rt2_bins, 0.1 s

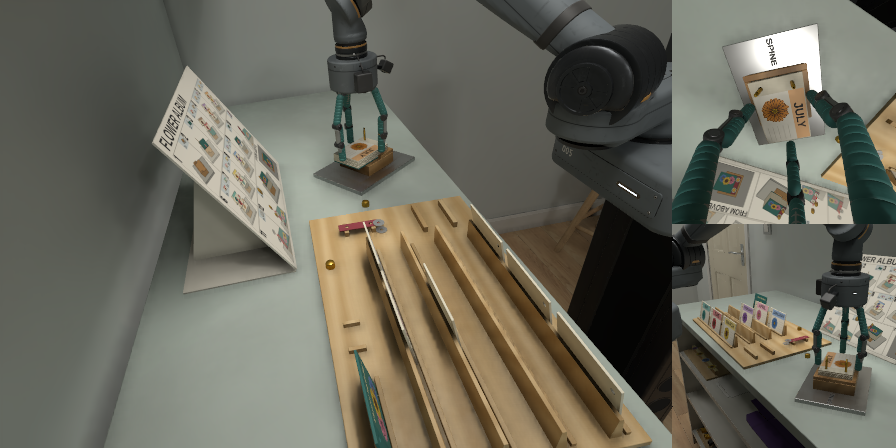R 445 -328 63, 0 0 -100, -92 38 0, 91. Camera 606 514 461, -9 -81 -58, -98 17 -9

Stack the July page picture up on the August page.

0 128 128 128 128 128 128 56
